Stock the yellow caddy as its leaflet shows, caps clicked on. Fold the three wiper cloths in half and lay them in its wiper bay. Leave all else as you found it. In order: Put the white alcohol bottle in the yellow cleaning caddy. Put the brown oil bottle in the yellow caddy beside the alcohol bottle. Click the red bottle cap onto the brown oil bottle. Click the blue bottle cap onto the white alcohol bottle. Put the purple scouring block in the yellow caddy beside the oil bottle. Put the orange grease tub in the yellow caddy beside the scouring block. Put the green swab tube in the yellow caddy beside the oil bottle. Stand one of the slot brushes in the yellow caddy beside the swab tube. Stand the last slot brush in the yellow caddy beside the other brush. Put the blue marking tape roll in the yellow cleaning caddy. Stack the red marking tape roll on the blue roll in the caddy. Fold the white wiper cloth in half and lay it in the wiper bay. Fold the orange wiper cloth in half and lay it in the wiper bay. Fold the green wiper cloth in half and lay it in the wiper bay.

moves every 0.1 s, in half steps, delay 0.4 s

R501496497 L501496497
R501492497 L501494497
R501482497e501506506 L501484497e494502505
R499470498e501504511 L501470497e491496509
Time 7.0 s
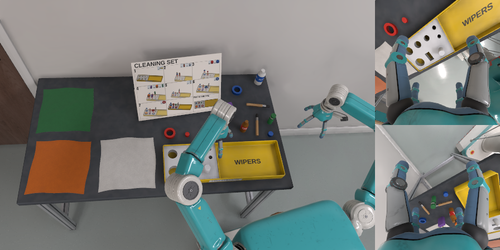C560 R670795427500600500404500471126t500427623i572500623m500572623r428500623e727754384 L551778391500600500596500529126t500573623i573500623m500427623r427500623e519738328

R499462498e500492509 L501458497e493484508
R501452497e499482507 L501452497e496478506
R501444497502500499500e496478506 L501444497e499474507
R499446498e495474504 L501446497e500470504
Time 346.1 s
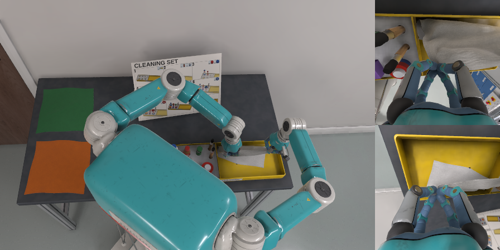C560 R621811398486599499424490564003t500489622i507500620m500505619r492500621e629746327 L575811393514599496564494577000t500506618i508500620m500492620r495500618e506737426

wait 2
R499490498 L499488498
R499480498 L499480498
R499468498 L500470500499500498500
R501462497 L500462500
R500458500 L499458498498500501500
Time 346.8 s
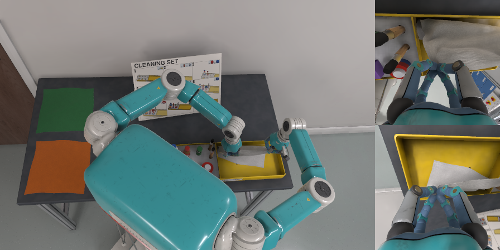C560 R621811398486599499424490564003t500489622i507500620m500505619r492500621e629746327 L575811393514599496563494577000t500506618i508500620m500492620r495500618e506737426

R499458498 L499460498
R499460498 L500460500498500501500
R501460497 L499458498
R501460497 L499460498497500499500
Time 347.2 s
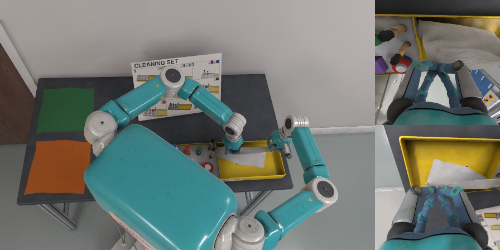C560 R622805398486599499424490564003t500489622i507500620m500505619r492500621e630743327 L575805394515599495563494577000t500506618i508500620m500492620r495500618e505734427

R500458500 L499460498
R500458500 L499458498
R499460498 L500460500
R501460497 L501460497498500501500
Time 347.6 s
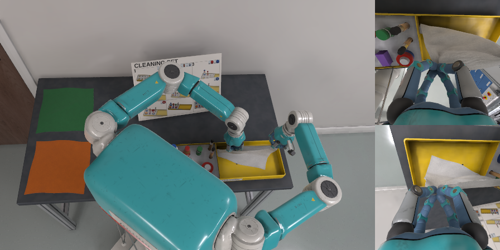C560 R622796398486599499424490564003t500489622i507500620m500505619r492500621e631739326 L575796393514599494563496577000t500506618i508500620m500492620r495500618e505730428

R499458498 L501460497
R499460498e502474504 L499460498497500499500
R498460496 L499460498
R501462488 L500462491497500499500
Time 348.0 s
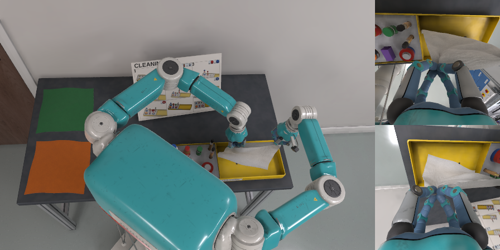C560 R622788398486599499424490564003t500489622i507500620m500505619r492500621e631736326 L575788393514599493563496577000t500506618i508500620m500492620r495500618e504725429

R504466480 L501466479496500500500
R504476471 L503474470496500500500
R503484465 L503484465494502501500
R501490462 L502490463493500499500
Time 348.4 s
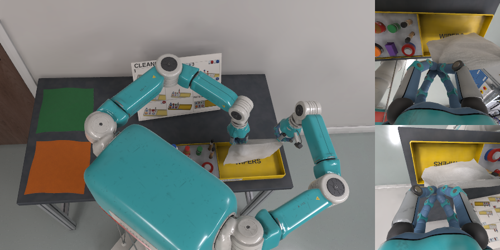C560 R622779397486599499424490564003t500489622i507500620m500505619r492500621e632730326 L576780393515599491563497577000t500506618i508500620m500492620r495500618e503721429

R503490461 L502490463493500499500
R503490461 L503490461493500499500
R504490462 L504492462493500499500
R503492470 L500492469
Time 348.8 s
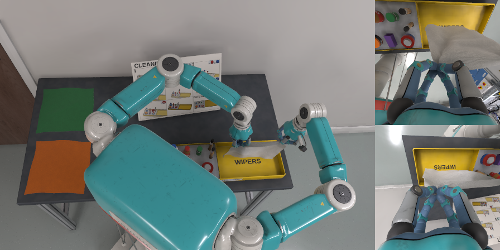C560 R623775391486599499424490564003t500489622i507500620m500505619r492500621e635728321 L577775387515598487564501577000t500506618i508500620m500492620r495500618e505719428

R500494478 L500494478496500500500
R498496487 L501496488
hold
hold
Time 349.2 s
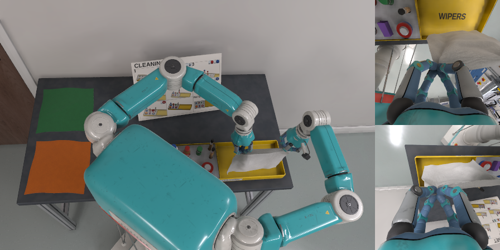C560 R624774383486599499424490564003t500489622i507500620m500505619r492500621e638727313 L578774379515597482564504577000t500506618i508500620m500493620r495500618e507720425

L497496499
R499496498
hold
hold
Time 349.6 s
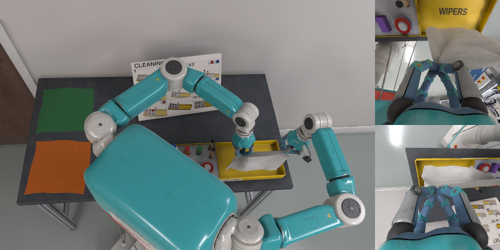C560 R624773381486599499424490564003t500489622i507500620m500505619r492500621e638727310 L578773377515597480564506577000t500506618i508500620m500493620r495500618e508720424

hold
hold
hold
hold
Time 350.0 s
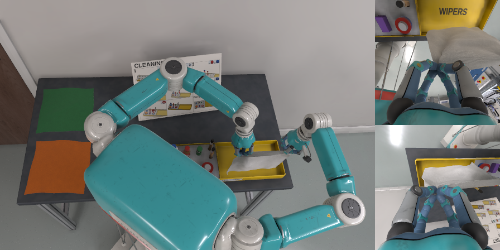C560 R624773381486599499424490564003t500489622i507500620m500505619r492500621e638727310 L578773377515597480564506577000t500506618i508500620m500493620r495500618e508720425

L499498498
hold
hold
hold
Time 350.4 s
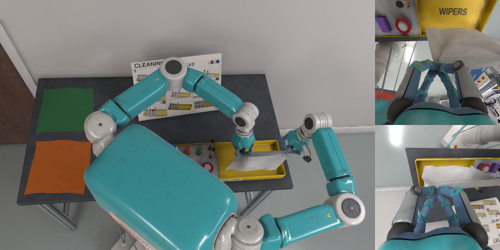C560 R624773381486599499424490564003t500489622i507500620m500505619r492500621e638727310 L578773377515597480564505577000t500506618i508500620m500493620r495500618e508720425

hold
hold
hold
hold
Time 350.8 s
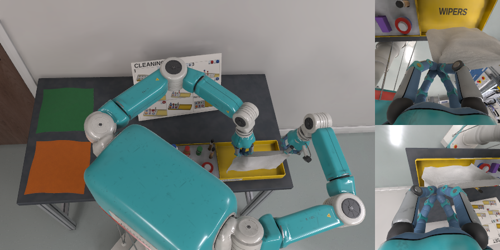C560 R624773381486599499424490564003t500489622i507500620m500505619r492500621e638727310 L578773377515597480563505577000t500506618i508500620m500493620r495500618e508720424

hold
hold
hold
hold
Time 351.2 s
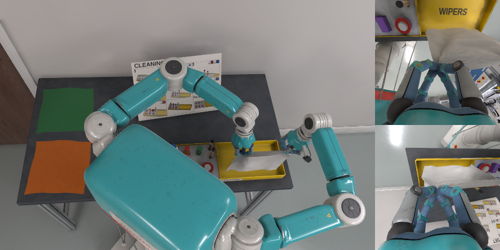C560 R624773381486599499424490564003t500489622i507500620m500505619r492500621e638727310 L578773377515597480563505577000t500506618i508500620m500493620r495500618e508720424

hold
hold
hold
hold
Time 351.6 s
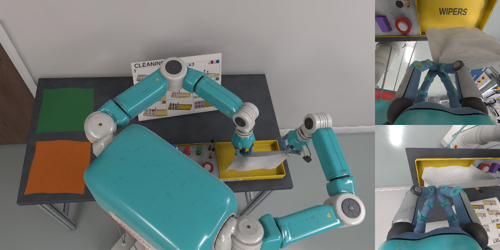C560 R624773381486599499424490564003t500489622i507500620m500505619r492500621e638727310 L578773377515597480564505577000t500506618i508500620m500493620r495500618e508720424

hold
hold
hold
R499504498 L499504498
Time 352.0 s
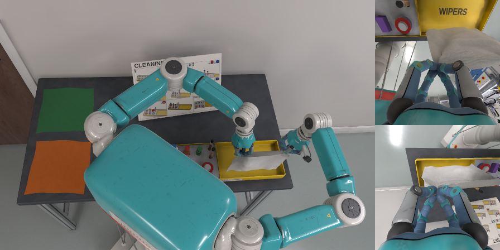C560 R624773381486599499424490564003t500489622i507500620m500505619r492500621e638727310 L578773377515597480564505577000t500506618i508500620m500493620r495500618e508720424

R499512498 L499512498
R499520498 L499520498
R500524500 L499524498
R500526500 L499526498
R500528500 L500528500
R497526504 L498526505502500499500
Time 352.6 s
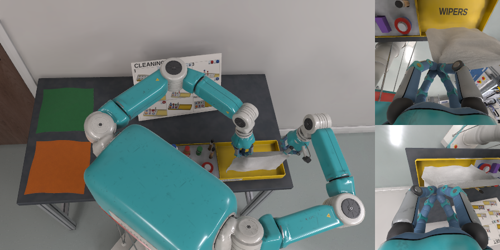C560 R624775381486599499424490564003t500489622i507500620m500505619r492500621e638728310 L578775377515597480563505577000t500506618i508500620m500493620r495500618e508721424

R496522511 L498524510
R497518517 L497520517503500501500
R497516521502500499500 L497516521504500500500
R496516524 L496514524504500500500
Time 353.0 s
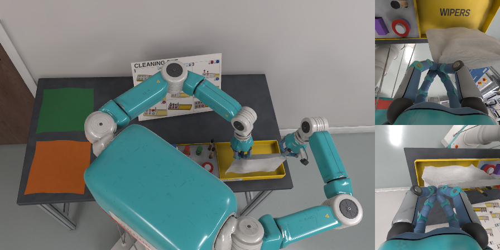C560 R625781381486599499424490564003t500489622i507500620m500505619r492500621e638731310 L578781377515597480564506577000t500506618i508500620m500493620r495500618e508724424

R498514523503500501500 L495514522504500500500
R497514521504500500500 L495516522504500500500
R497516521504500500500 L497516521504500500500
R497516521504500500500 L497516521506500499500
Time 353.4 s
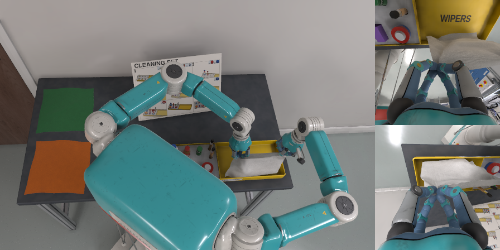C560 R624786385486599499424490564003t500489622i507500620m500505619r492500621e637734313 L578786381515597483563504577000t500506618i508500620m500493620r495500618e507726425

R497516521504500500500 L497516521507500501500
R496518520504500500500 L496518520505500502500
R496516520506500499500 L496518520504500500500
R495516522506500499500 L497516521504500500500
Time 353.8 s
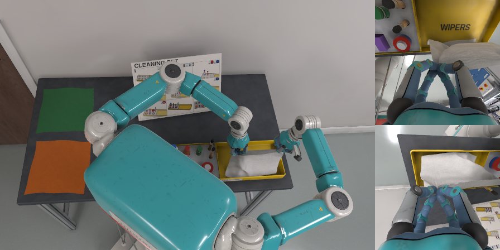C560 R624790390486599502424488564003t500489622i507500620m500505619r492500621e635736318 L577790386515598486563502577000t500506618i508500620m500493620r495500618e506728427

R497516521 L497516521504500500500
R497516521504500500500 L497516521506500499500
R497516521e491504513 L496516520506500499500
R496518520504500500500 L498518519504500500500
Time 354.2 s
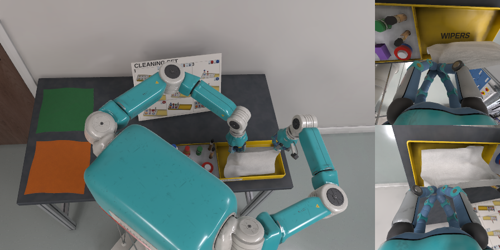C560 R623795395486599505424486563003t500489622i507500620m500505619r492500621e634739321 L577795391515598490563499577000t500506618i508500620m500492620r495500618e505729428

R496516520504500500500 L496520520503500501500
R496518520505500502500 L496520520504500500500
R496518520506500499500 L497518521504500500500
R498518519506500499500 L498518519503500501500
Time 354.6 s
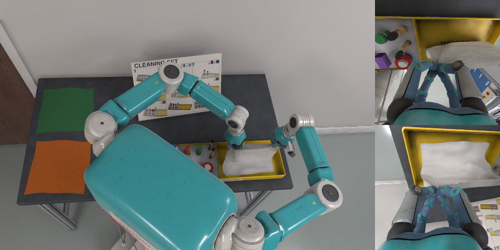C560 R623799400486599508424484563003t500489622i507500620m500505619r492500621e632741324 L576799396515599494563495577000t500506618i508500620m500492620r495500618e504731428

R498518519504500500500 L498518519503500501500
R496518520504500500500 L498518519504500500500
R496520520504500500500 L496518520
R498520519504502500500 L496518520
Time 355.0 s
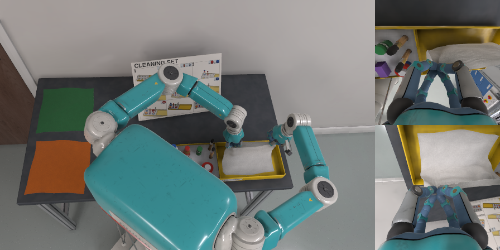C560 R622804405485598512424481562003t500489622i507500620m500505619r492500621e629744327 L576804401514599496564494577000t500506618i508500620m500492620r495500618e503733429

R496518520504500500500 L496520520503500501500
R496516520504500500500 L498520519504500500500
R498516519504500500500 L497518517504500500500
R498514514504500500500 L498514514
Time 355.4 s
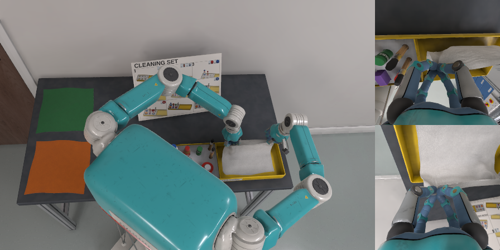C560 R622809410485598515424479562003t500489622i507500620m500505619r492500621e627747330 L575809406514599498564492577000t500506618i508500620m500492620r495500618e503735429

R498510510 L498508510502500499500
L498502505
R498498501 L498500501
hold
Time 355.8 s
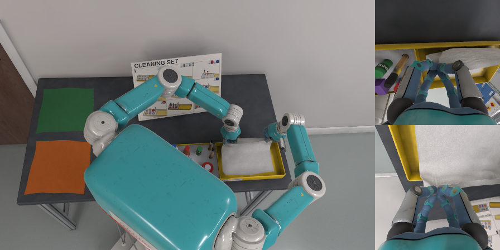C560 R622813414485597518424477561003t500489622i507500620m500505619r492500621e623749334 L575813410514599501564491577000t500506618i508500620m500492620r495500618e502738429

hold
hold
R500496491 L498496492
R501498484498500501500 L498498483
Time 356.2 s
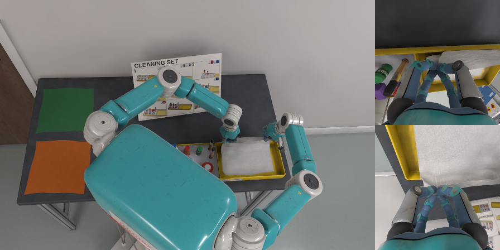C560 R621815416485597519424476561003t500489622i507500620m500505619r492500621e622750335 L575815412514599501564490577000t500506618i508500620m500492620r495500618e502739429

R502500477496500500500 L499498476498500501500
R502500472493500499500 L501498470496500500500
R502500468493500499500 L500500469
R502500468496500500500 L500502469497500499500
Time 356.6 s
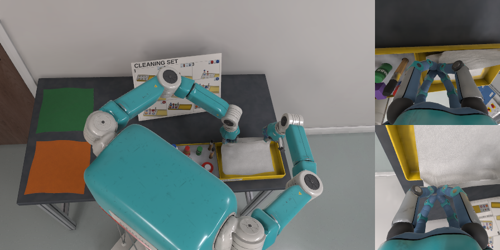C560 R622815415485597519424476561003t500489622i507500620m500505619r492500621e622750335 L575815411514599501563490577000t500506618i508500620m500492620r495500618e502739429

R503502470496500500500 L500504469496500500500
R501506470493500499500 L501506470
R500510473493500499500 L502510472497500499500
R502512472496500500500 L500512473496500500500
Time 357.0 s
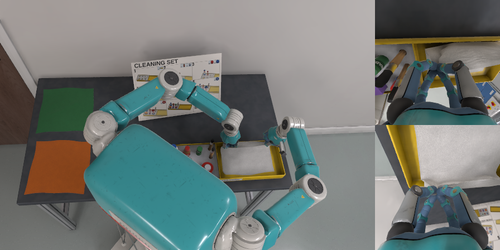C560 R622816409485598514424479562003t500489622i507500620m500505619r492500621e625750331 L575816405514599499564492577000t500506618i508500620m500492620r495500618e503739428

R502514472496500500500 L500512473496500500500
R502514472495500498500 L502512472497500499500
R500514473493500499500 L500514473497500499500
R501514475 L501516475496500500500
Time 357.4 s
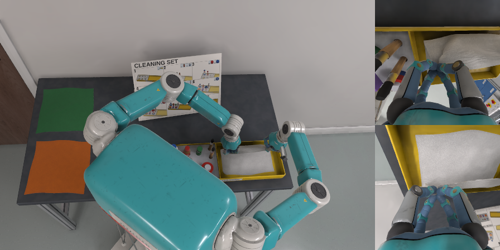C560 R623818403485598510424482563003t500489622i507500620m500505619r492500621e627751327 L576818399514599496563494577000t500506618i508500620m500492620r495500618e505741426

R502514477496500500500 L501516475
R502516477493500499500e503500492 L499516476497500499500
R500518478493500499500 L500518478497500499500
R501518479496500500500 L500520478497500499500
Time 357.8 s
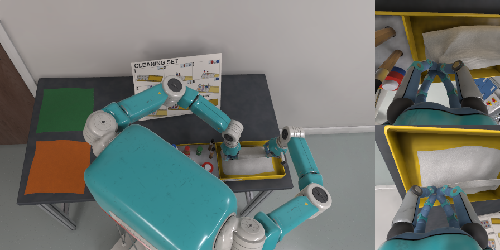C560 R623822397486599506424485564003t500489622i507500620m500505619r492500621e628752324 L576822393514599493563496577000t500506618i508500620m500492620r495500618e506744424

R500520478496500500500 L500520478497500499500
R501520479495500498500 L501520479497500499500
R501522484 L500522482497500499500
R500524487 L500522487497500499500
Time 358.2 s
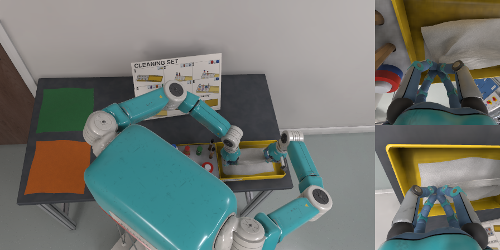C560 R624826392486599501424488564003t500489622i507500620m500505619r492500621e629753322 L577826388515599491563498577000t500506618i508500620m500492620r495500618e507748421

R499520489 L499518489
R498512492 L498512492498500501500
L498506496
Lr520500485
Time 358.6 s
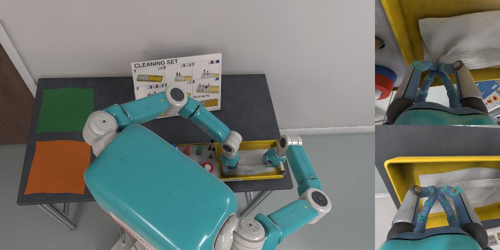C560 R624832388487599499424491565003t500489622i507500620m500505619r492500621e629756321 L577832384515598489563499577000t500506618i508500620m500493620r495500618e508752418

Lm500523483
hold
Rm500493497 Lt500489493i478500484m500521484r519500486
Rt500506497i495500497m500496498r507500496 Lt500491495i480500487m500518487r516500489
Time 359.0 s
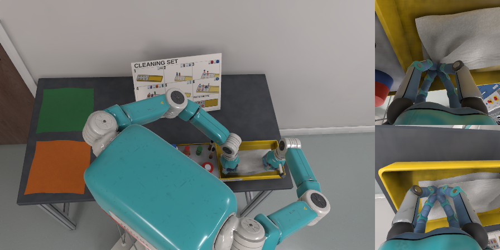C560 R624834387487599499424491565003t500489622i507500620m500505619r492500621e629757320 L577834383515598488563500577000t500506618i508500620m500493620r495500618e509754417

Rt500499500i504500501m500505502r498500500 Lt500492495i482500488m500517488r515500490
Rt500494501i509500503m500511504r492500502 Lt500496498i488500493m500511493r509500495
R499498498t500494501i509500503r492500502 Lt500504502i499500499m500500499r498500501
Ri507500502m500507502 Lt500510504i508500503m500491503r489500504
Lt500509503i509500503m500490503r489500504
Ri501500500 Li509500503
Rt500497500i504500500m500504500r496500500 Lt500505501i507500501m500493501r493500501
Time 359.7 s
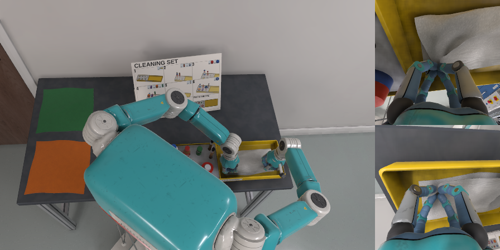C560 R624834387487599499424491565012t500486623i512500622m500512622r488500622e629757320 L577834383515598488563500577001t500507619i507500620m500493620r495500619e509754417

R499496498m500504500 L499496498t500504500i505500500
Rt500497500i504500500m500504500r496500500 Lt500504500m500496500r496500500
R499494498t500496500i504500500m500505500r496500500 L499494498t500505500i505500500m500496500r495500500
Rt500496500i504500500r496500500 Lm500496500r495500500
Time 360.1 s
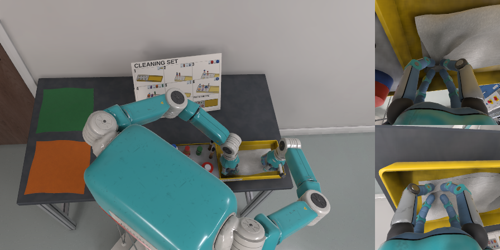C560 R624834387487599499424491565020t500483623i517500623m500516623r483500623e629757320 L577834383515598488563500577020t500516623i517500623m500483623r484500623e509754417

R500492500t500496500i504500500m500504500r496500500 L500494500t500504500i504500500m500496500r496500500
R500492500t500497500i504500500m500504500r496500500 L500492500t500503500i504500500m500496500r496500500
R499490498 L499490498
R497488499t500498500 L499488498
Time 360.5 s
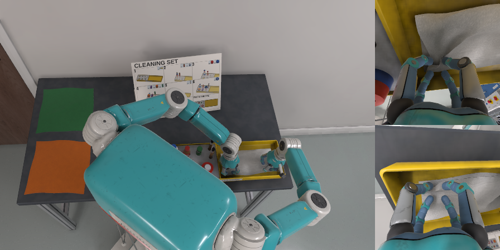C560 R624834387487599499424491565030t500478623i522500623m500521623r479500623e629757320 L577834383515598488563500577030t500522623i521500623m500479623r479500623e509754417

R499478498t500499500 L499480498t500501500
R499468498t500499500i501500500m500501500r499500500 L497470499t500501500i501500500m500499500r499500500
R499454503 L496454502
R498444505t500499500i501500500m500501500r499500500 L498442505t500501500i501500500m500499500r498500500
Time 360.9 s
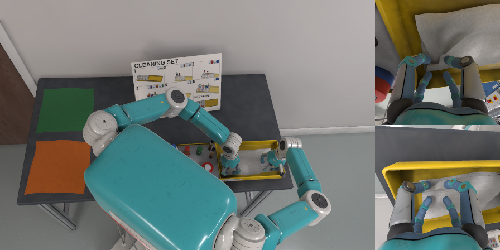C560 R624833387487599499424491564037t500475623i526500623m500525623r475500623e629757319 L577833383515598488563500577037t500525623i526500623m500475623r475500623e509753417

R496438511t500499500m500501500 L497438512503500501500t500501500m500499500
R495438518t500498500i501500500m500502500r498500500 L495440518507500501500t500502500i501500500m500498500
R496442524i501500500 L496442524509500500500i501500500
R495444527i502500500e497468526 L496444524509500500500i502500500r499500500
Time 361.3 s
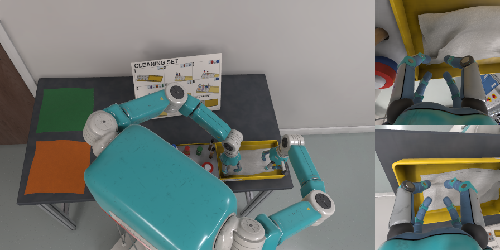C560 R624825388487599499424491564039t500474623i527500623m500526623r474500623e631754319 L577825383515598488563500577039t500526623i526500623m500474623r474500623e508749419

R495444527 L495444527507500501500
R495442527t500499500m500501500r499500500 L495444527507500501500t500501500m500499500r498500500
R495444527 L495444527507502501500i501500500
R493446528 L495446527509500500500
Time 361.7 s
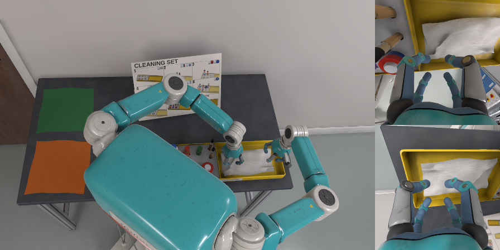C560 R624812392487599499424491565043t500472623i528500623m500528623r472500623e632748321 L576812388515599493563496577043t500528623i527500623m500472623r472500623e508741423

R495454522 L496454520507500501500
R496466515 L496468515
R498482505 L499482507503500501500
hold
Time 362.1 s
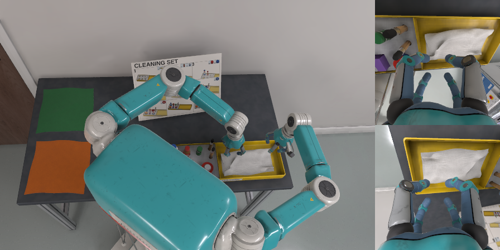C560 R623801398486599499424490565044t500471623i529500623m500529623r471500623e630741327 L576801394514599498564492577045t500529623i529500623m500471623r471500623e506732427

hold
hold
R481496502 L482496504499502498500
R461496508500502500500 L466494512
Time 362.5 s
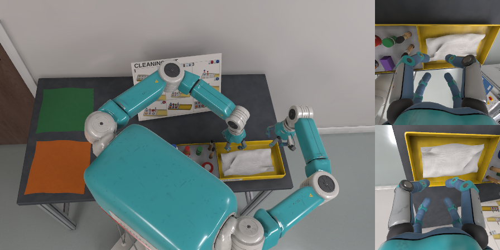C560 R622795401486599499424490565045t500471623i529500623m500529623r471500623e629738330 L575795397514599501564490577045t500529623i529500623m500471623r470500623e505727428

R439492512501504502500 L450494520501504497500
R425490514499506503500 L438494523501506497500
R418490515499506503500 L431492527499506498500e442482541
R417492516501506502500 L432490529500506500500e439484539
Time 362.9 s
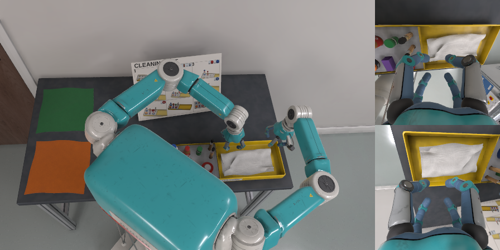C560 R620795402486599499424490565045t500471623i529500623m500529623r471500623e629738330 L573795398514599501564490576045t500529623i529500623m500471623r470500623e504727429

R417492516501506502500 L431490527502506499500e435490536
R421492516501506502500e485498514 L434492525501506497500e435490531
R435492513501504502500e481496525 L446494522
R455494508e483502519 L460494515500504500500
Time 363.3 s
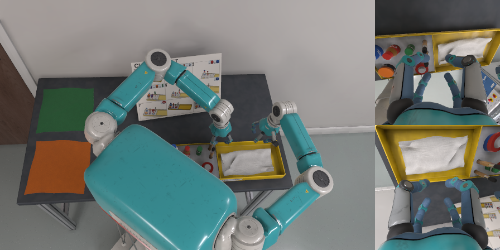C560 R604794406485599499427489568045t500471623i529500623m500529623r471500623e626739335 L559794404516599501567489574045t500529623i529500623m500471623r470500623e492724438

R478492504501502502500 L481494507
R492498497
R499498498500500500500
hold
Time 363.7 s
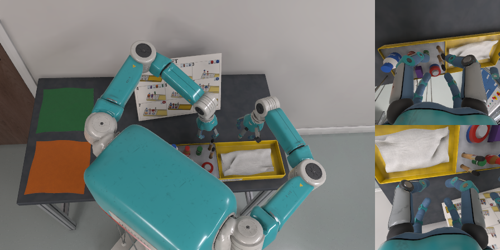C560 R588792409483599500430488570045t500471623i529500623m500529623r471500623e621739340 L547792409517598501569487571045t500529623i529500623m500471623r470500623e479722444

L499496498
hold
hold
hold
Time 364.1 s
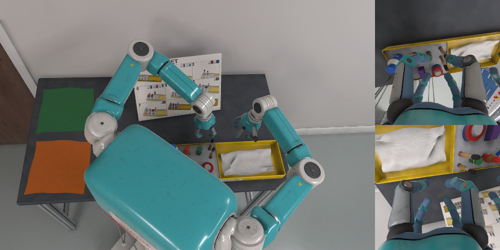C560 R586792410483599501431488571045t500471623i529500623m500529623r471500623e620739342 L545793410517599500570488570045t500529623i529500623m500471623r470500623e476721445

L499496498
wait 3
L499498498 B499500504
B495500517
B490500535
R492494497 L494496496 B486500550
